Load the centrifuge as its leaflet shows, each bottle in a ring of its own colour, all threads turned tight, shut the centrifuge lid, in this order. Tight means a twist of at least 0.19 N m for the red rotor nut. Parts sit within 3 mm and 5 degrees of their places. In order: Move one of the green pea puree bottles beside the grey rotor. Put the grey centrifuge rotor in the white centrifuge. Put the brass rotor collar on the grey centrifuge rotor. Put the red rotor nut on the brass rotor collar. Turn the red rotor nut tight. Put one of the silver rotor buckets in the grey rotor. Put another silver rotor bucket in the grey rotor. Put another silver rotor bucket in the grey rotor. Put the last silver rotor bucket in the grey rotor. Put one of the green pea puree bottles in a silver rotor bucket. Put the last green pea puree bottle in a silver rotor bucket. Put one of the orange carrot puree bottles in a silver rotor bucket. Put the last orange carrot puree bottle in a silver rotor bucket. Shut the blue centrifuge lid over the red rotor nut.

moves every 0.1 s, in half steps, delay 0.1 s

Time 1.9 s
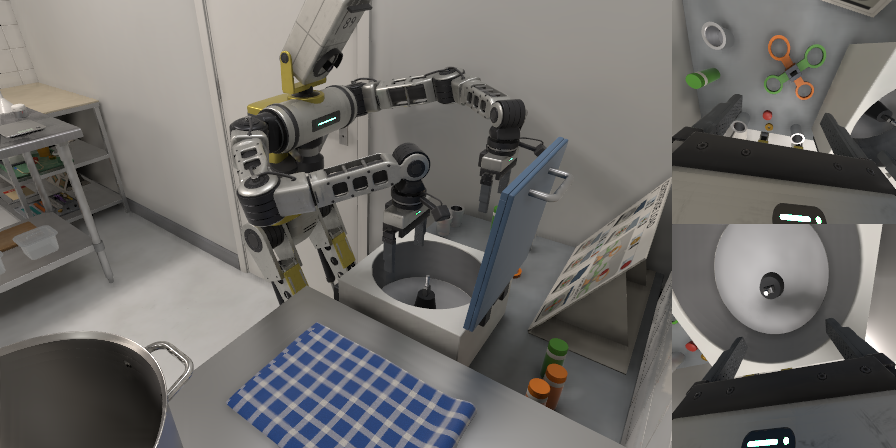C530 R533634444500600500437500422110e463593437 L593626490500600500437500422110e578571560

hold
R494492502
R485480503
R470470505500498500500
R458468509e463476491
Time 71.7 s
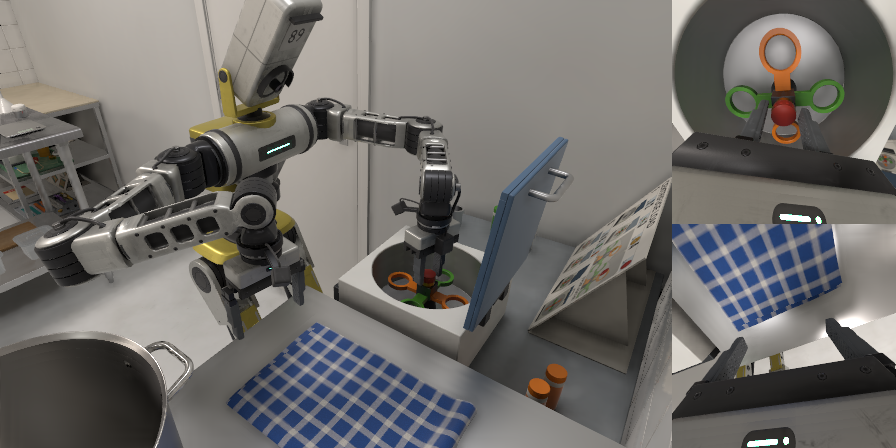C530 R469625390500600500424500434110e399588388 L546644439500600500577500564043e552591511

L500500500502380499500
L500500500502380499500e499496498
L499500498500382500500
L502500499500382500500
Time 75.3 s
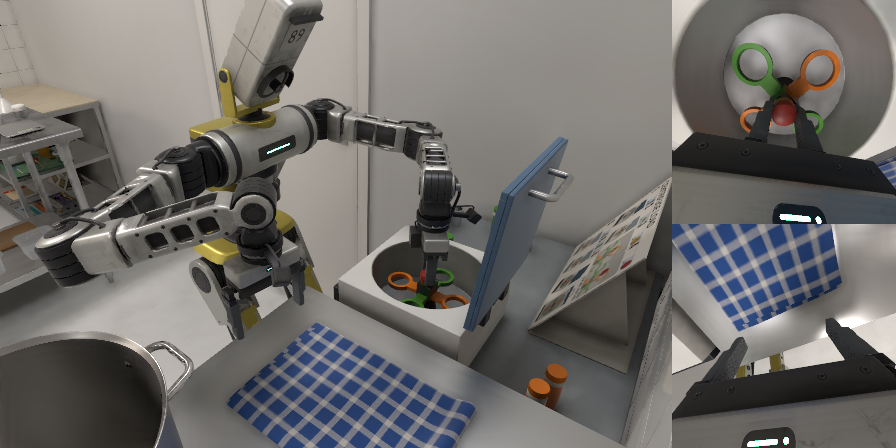C530 R469625390500600500424500434110e399588388 L546644439500600500484500401031e552594511

L499500503500622500500
L499500503500622500500
L499500503501620502500e501492502
L499500503501620502500
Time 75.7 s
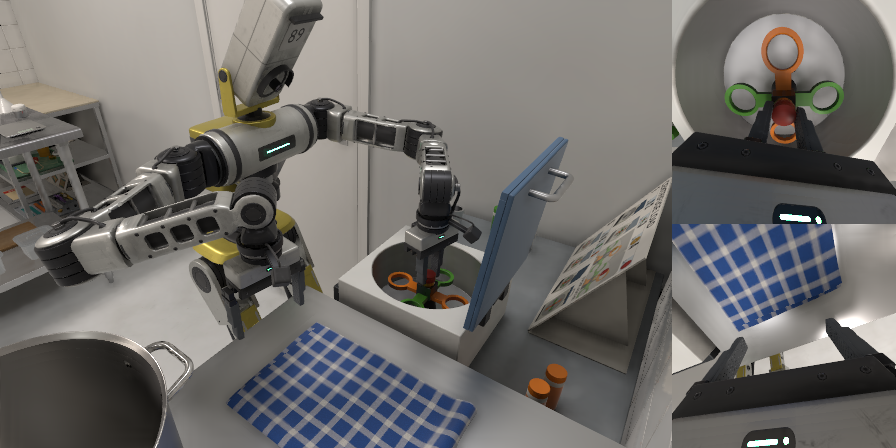C530 R469625390500600500425500434110e399588388 L546644439501600500413500450031e552593511

L501500502500622500500
L501500502500622500500
L501500502501620502500
L501500502500618500500e501492497
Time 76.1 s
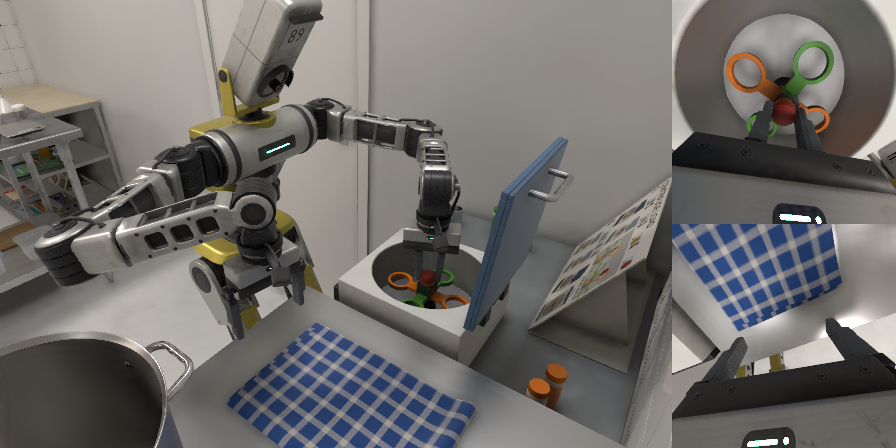C530 R469625390500600500425500434110e399588388 L546644439500600500403500526031e552592511

L501500502500618500500
L501500502502620499500
L501500502502620499500
L500500500500620500500e500496500
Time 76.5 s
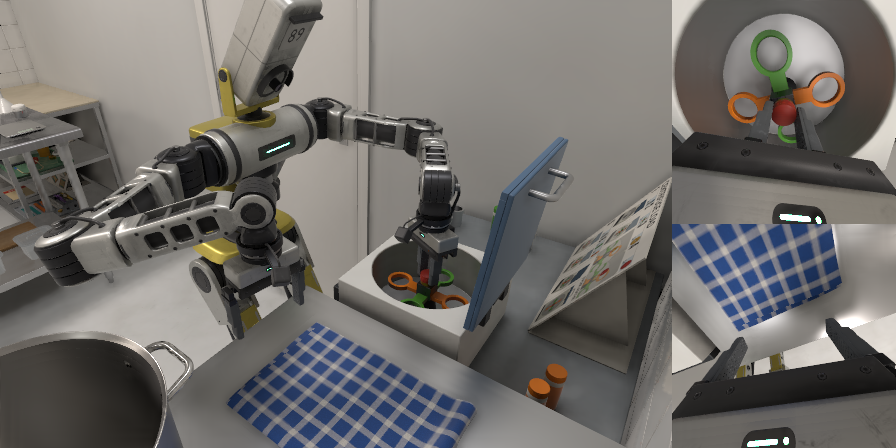C530 R469625390500600500424500434110e399588388 L546644439500600500470500595031e552592511

L500500500500618500500
L500500500500618500500
L500500500500620500500
L500500500500620500500e500494500
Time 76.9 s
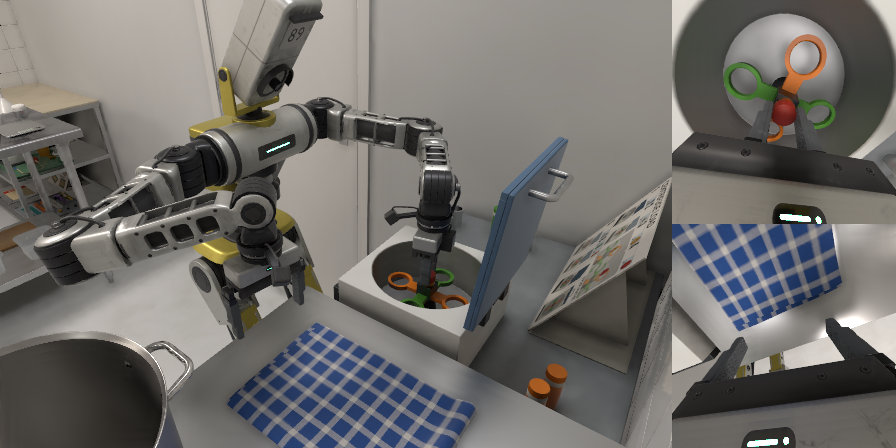C530 R469625390500600500425500434110e399588388 L546644439500600500555500584031e552592511

L500500500500604500500
L500500500500580500500
L500500500500552500500
L500500500500524500500
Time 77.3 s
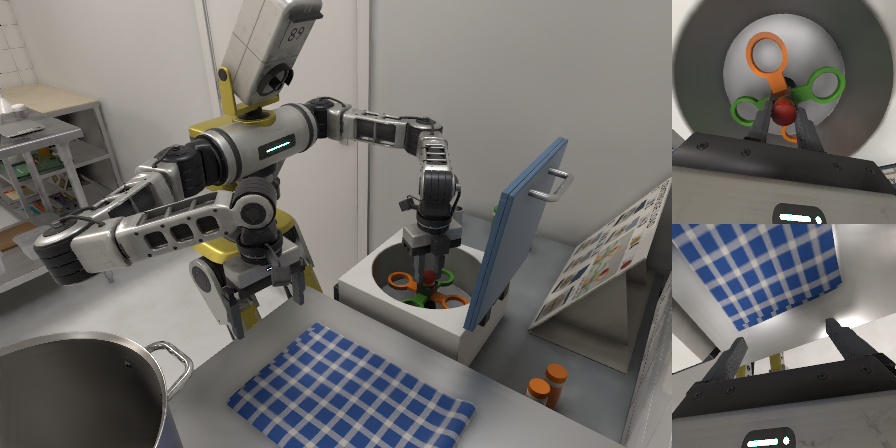C530 R469625390500600500425500434110e399588388 L546644439500600500597500525032e552591511

hold
hold
L500500500500502500533
hold
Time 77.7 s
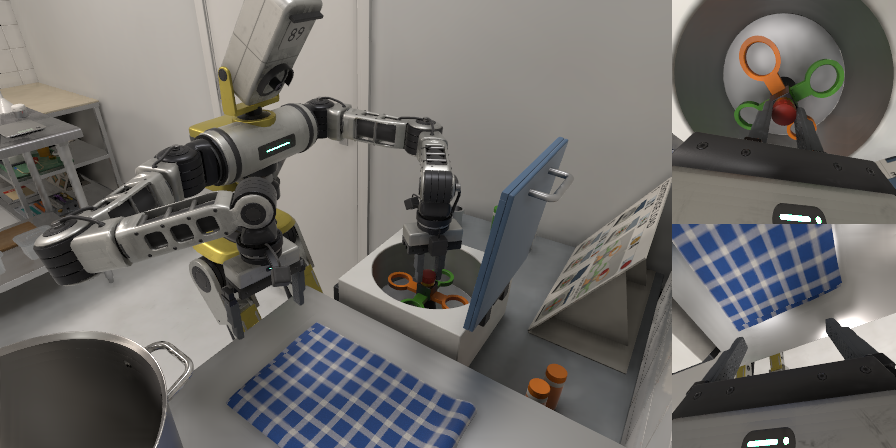C530 R469625390500600500424500434110e399588388 L546644439500600500599500516031e552591511

hold
hold
L500498500
L500484500
L501470504500498500500
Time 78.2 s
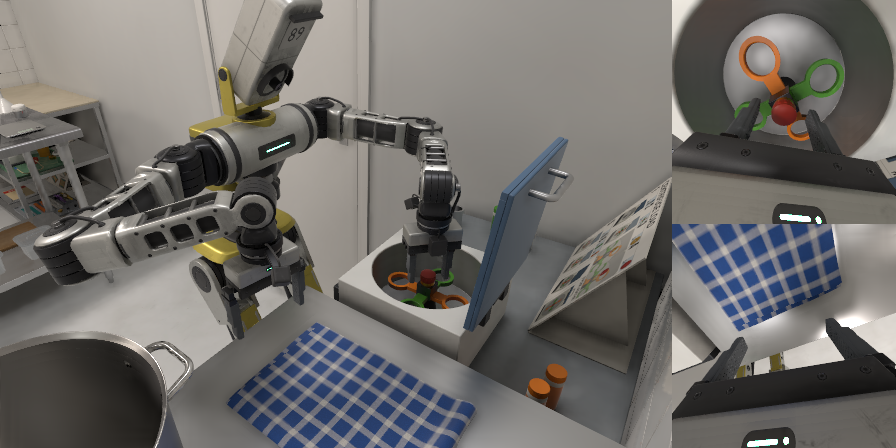C530 R469625390500600500424500434110e399588388 L546644439500600500599500515064e552591511

L503466522500482500500
L507472546498464501500e525484548
L510476573497444502500e532488577
L513478595497428502500e534494598
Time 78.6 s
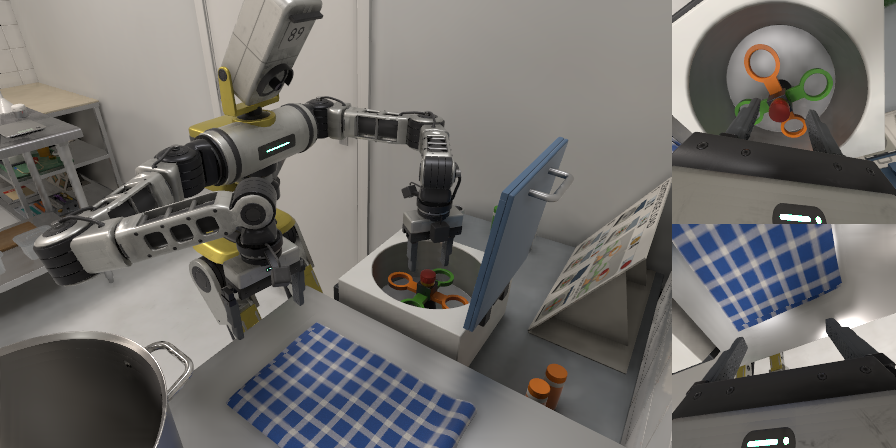C530 R469625390500600500424500434110e399588388 L546638444500600499596500528064e554588516

L513482606497418502500e530498613
L513488609497412502500e520496616
L511494610497410502500
L511500610497412502500
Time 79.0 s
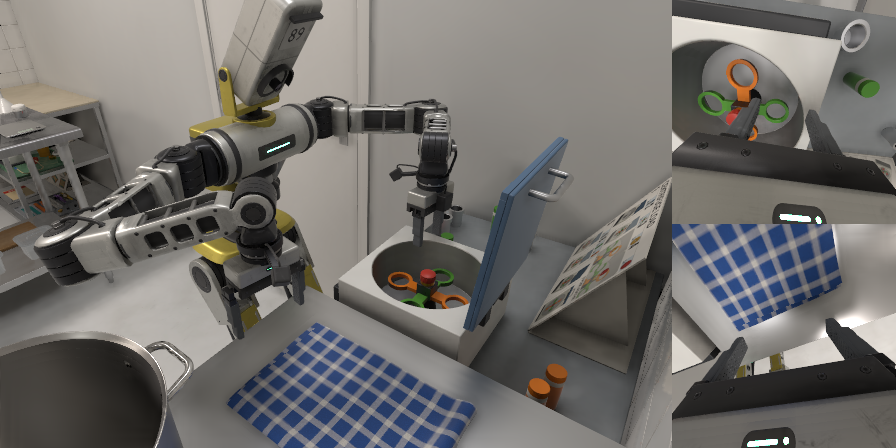C530 R469625390500600500425500434110e399588388 L549634463500600496571503571064e561587539

L509510607498414501500
L505524600501414502500
L492546585504420502500
L482566567508432504500
